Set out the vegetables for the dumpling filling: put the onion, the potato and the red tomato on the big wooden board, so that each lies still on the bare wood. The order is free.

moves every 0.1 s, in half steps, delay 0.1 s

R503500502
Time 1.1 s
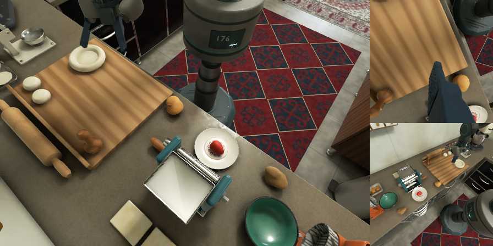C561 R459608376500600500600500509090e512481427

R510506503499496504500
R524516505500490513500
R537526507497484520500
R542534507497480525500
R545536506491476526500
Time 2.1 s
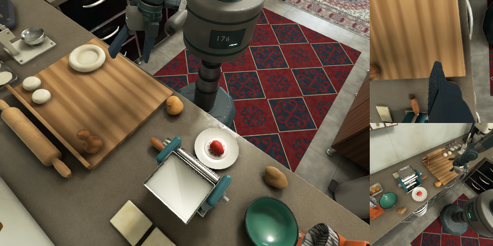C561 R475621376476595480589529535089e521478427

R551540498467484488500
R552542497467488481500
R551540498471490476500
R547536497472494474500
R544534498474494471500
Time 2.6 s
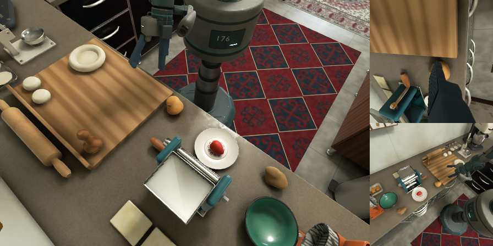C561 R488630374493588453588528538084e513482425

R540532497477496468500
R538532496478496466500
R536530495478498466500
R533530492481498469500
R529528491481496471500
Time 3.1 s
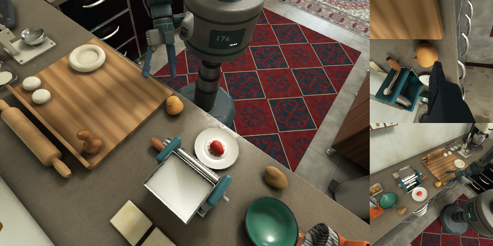C561 R498637372518575436593509537084e497493421

R523526489483496475500
R517526488487496480500
R511518488492498487500
R506510495
hold
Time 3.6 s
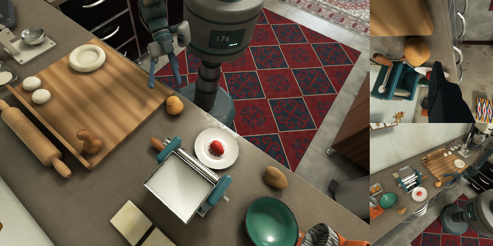C561 R502643369532563430592496539084e485507417

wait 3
R503502502
R505502504
hold
hold
R503504500
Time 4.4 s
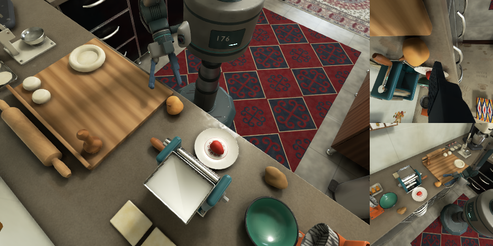C561 R503643369532563430592496539084e484508417

R511516481
R521530461
R527540450
R527540450
R523538455
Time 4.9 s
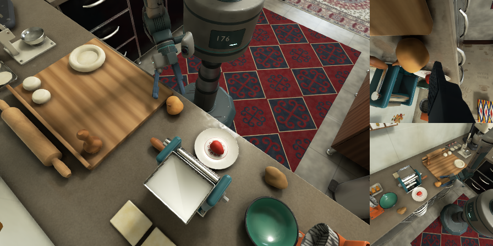C561 R506648362532564430592496539084e486513409

R520532463
R516524472
R511518478500502500460
R502510487500502500460
R495504494500500500460
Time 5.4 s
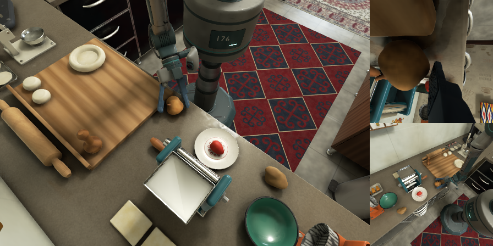C561 R510656352532564430592496539083e490520399

R493500500497500500470
hold
R502502504500500500500
hold
hold
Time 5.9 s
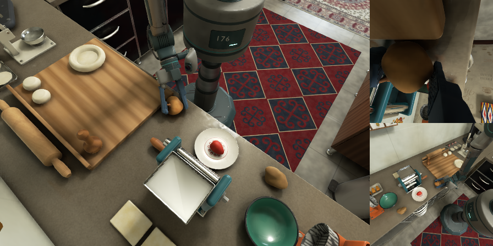C561 R509656351532563430592496539061e490521399

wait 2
R490482500
R476462495500502500500
R453444490500512500500
R435440484497524500500
R422446482497532500500
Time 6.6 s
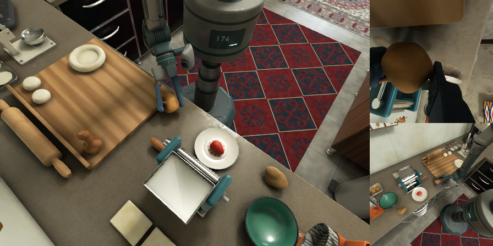C561 R504650350530564429593496536061e491514403

R418460479497536500500
R418474479497538500500
R420484480497540500500
R422490482499540502500
R423496483498540503500
